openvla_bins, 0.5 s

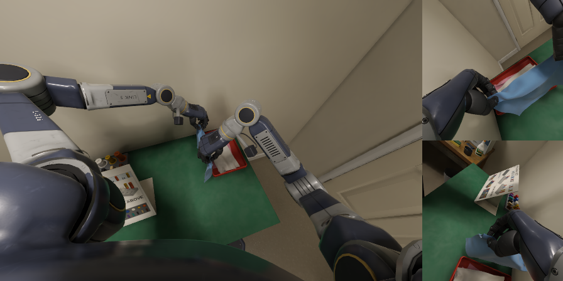R 0 72 541, 0 56 83, -97 21 -14, 0, tips 15 43 122, 21 57 124, 4 58 124, -12 54 121, -28 56 109. L -55 -60 659, -1 56 83, -94 28 -19, 0, tips 17 -45 122, 21 -58 124, 4 -59 125, -12 -56 122, -28 -58 109. Base. Head 12 56. Camera 757, 0 -55 -83

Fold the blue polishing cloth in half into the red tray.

129 129 127 128 128 128 0 128 128 128 128 128 128 128 128 128 128 128 128 128 128 128 129 129 126 128 128 128 0 128 128 128 128 128 128 128 128 128 128 128 128 128 128 128 147 140 128 128 128
